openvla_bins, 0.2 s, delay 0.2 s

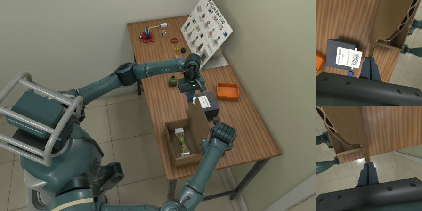R 211 194 974, -3 49 87, 98 -17 13, 2. L 149 -28 1135, 3 70 71, -97 19 -15, 2. Base. Camera 1867, 0 -60 -80

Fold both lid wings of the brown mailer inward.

119 127 128 128 155 164 1 121 131 125 127 102 92 0 128 128 128
